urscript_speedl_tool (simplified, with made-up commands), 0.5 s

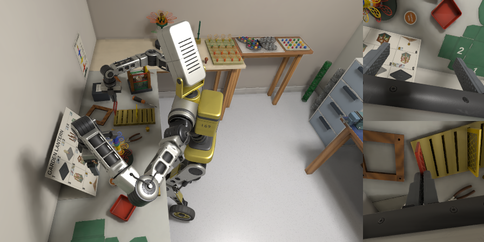R -366 968 993, 1 100 -1, 100 -1 9, 4. L -294 786 459, 0 100 0, 13 0 -99, 110. Base. Camera 1925, 4 76 65, 100 -5 0

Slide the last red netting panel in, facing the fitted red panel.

right: speedl(in_tool([0.150, 0.053, -0.146, 0.01, -0.02, 0.55]), a=5)
right: rq_move(255)
left: speedl(in_tool([0.000, 0.000, 0.000, 0.00, 0.00, 0.00]), a=5)
left: rq_move(0)
set_base([0.000, 0.000, 0.000])
